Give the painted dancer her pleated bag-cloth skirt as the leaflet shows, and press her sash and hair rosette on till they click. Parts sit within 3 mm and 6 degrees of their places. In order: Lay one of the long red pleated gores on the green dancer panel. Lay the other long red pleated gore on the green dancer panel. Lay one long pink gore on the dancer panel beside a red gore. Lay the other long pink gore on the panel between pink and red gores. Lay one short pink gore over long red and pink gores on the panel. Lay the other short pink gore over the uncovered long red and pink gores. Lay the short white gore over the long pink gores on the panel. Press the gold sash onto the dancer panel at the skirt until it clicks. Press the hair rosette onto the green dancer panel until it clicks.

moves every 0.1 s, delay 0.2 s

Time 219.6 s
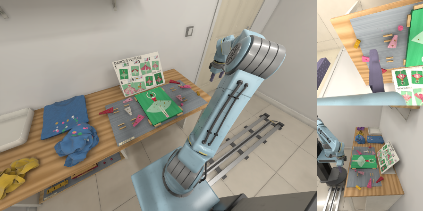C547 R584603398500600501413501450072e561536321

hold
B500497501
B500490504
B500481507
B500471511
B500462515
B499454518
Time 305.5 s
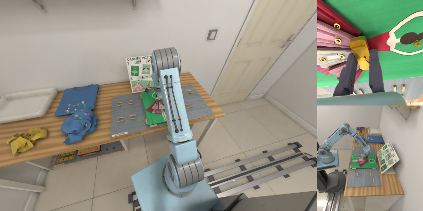C547 R500656411501600501475500597021e506551351

hold
R500499500500500500510
R500499500500500500504
hold
hold
R500494500
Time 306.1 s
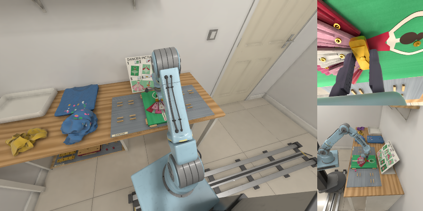C547 R500655411501600501475499597025e506551350

R500485500
R506483498
R517492493
R531498487500500500503
R542500482
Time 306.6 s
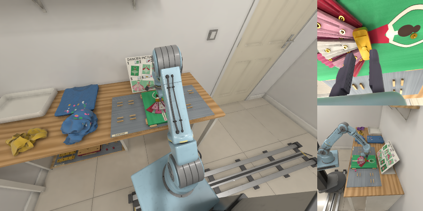C547 R504650410501600501474499597025e508548347

R547500479
R549500478499500501500
R549500479
R549500479
R548501479e529493491
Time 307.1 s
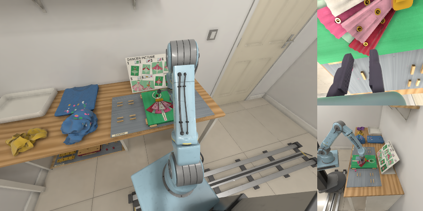C547 R526650400500600500474500597028e519543343

R546504480
R535510485
R517517492
R504517498
R500509500
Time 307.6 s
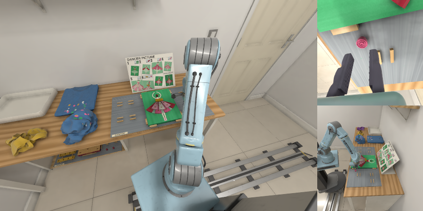C547 R549653390500600500474500597028e533540340

hold
hold
R501508500500503500500
R501516499500506500500
R500517499
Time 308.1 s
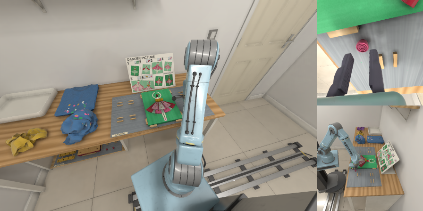C547 R550658390500600500476500597028e535543343

R500513500501502500500
R500507499
R500502498500500500500
R500500498
hold
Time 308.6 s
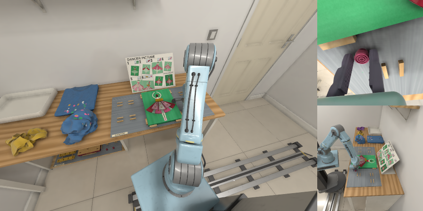C547 R550664389500600501480499598028e535546347

hold
R500500500500500500486
hold
hold
hold
hold
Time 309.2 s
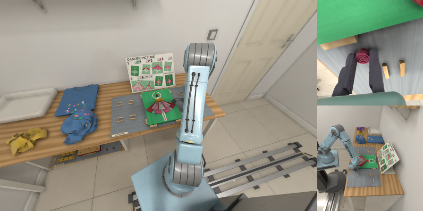C547 R550664389500600501480499598021e535546346

hold
R500498500500500500492
R500487500
R500476501
R500471500
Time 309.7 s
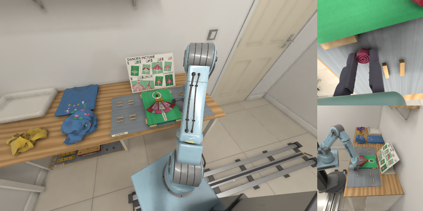C547 R550663389500600501480500598020e535545346

R500473500499500500500
R500483500
hold
hold
hold
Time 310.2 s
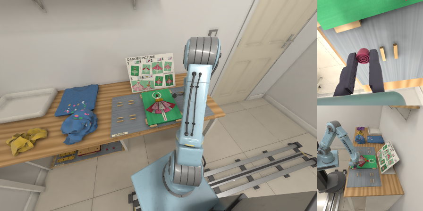C547 R550651389500600500480500598020e533539339

R490500509
R479500519500499500500
R468501527500498500500
R463501532
R459501535500498500500e482514517
R458501536
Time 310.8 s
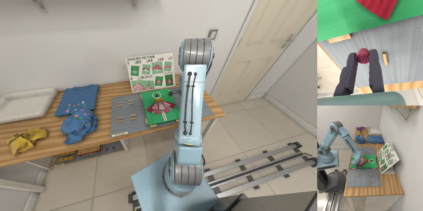C547 R539651398500600500479500598020e526543344

R459500535500499500500
R458500535500498500500
R458501536
R460501535501498500500
R459501535
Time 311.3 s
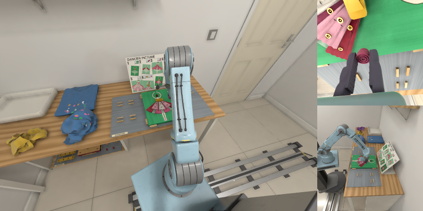C547 R518651416500600499476501597020e517551352

R463503532500499501500
R475511522500499501500
R489516510
R497511503
hold
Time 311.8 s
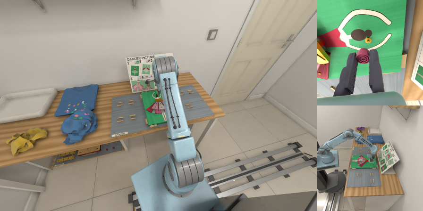C547 R498654433500600499473501596020e506566362

R500500500
hold
R500501500
R501504500501499499500
R501507500
R500509500
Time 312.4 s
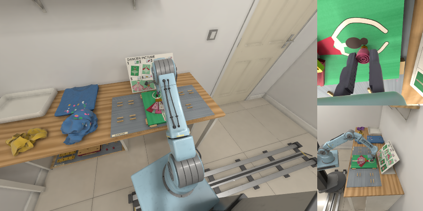C547 R498656433500600500473500596020e506567363

R500509500
R500510500
R500513500
hold
R500512500
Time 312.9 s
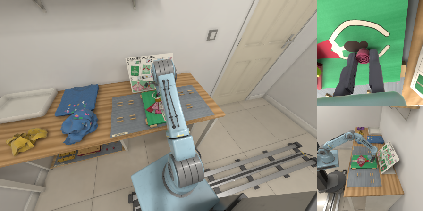C547 R498659434500600501473499596020e505568364

R500506500
R501500500
R501499500
hold
hold
R500499500500500500510
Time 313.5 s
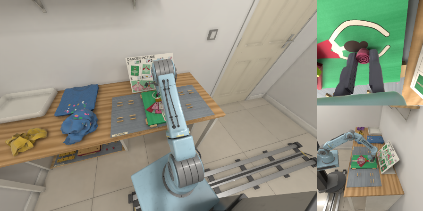C547 R498658433500600501473499596020e505568363

R500499500500500500505
hold
hold
hold
hold
R500494500
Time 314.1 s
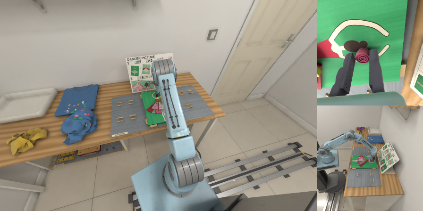C547 R498658433500600501473499596025e505568363

R500484500
R500475500
R499473500
R492474493500500500540
R480474481500500500540
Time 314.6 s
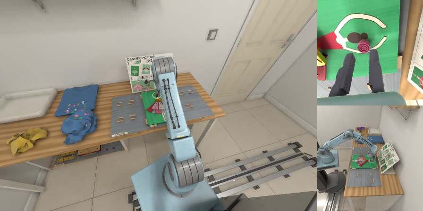C547 R498651434500600501473499596025e505565361

R471476472500500500540
R468480468499500500533e489476475
R467483467
R468484467
R471486472
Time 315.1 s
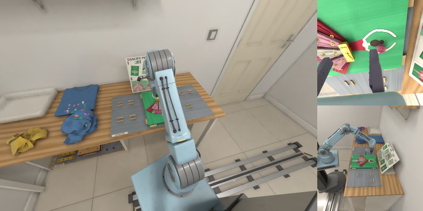C547 R485638421500600500473500596072e501553351

R479489479
R488494488
R495498494
R499500499
hold
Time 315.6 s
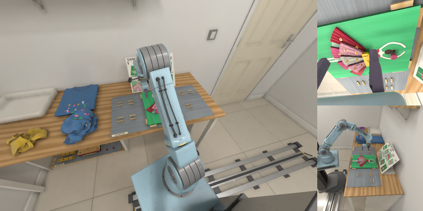C547 R473632409500600500473500596072e496546340

hold
hold
hold
hold
hold
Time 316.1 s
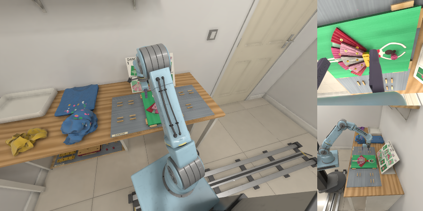C547 R473632409500600500473500596072e496545340

hold
hold
hold
hold
hold
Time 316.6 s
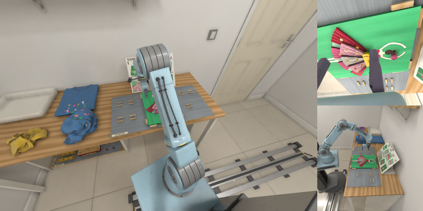C547 R473632409500600500473500596072e496545340

done
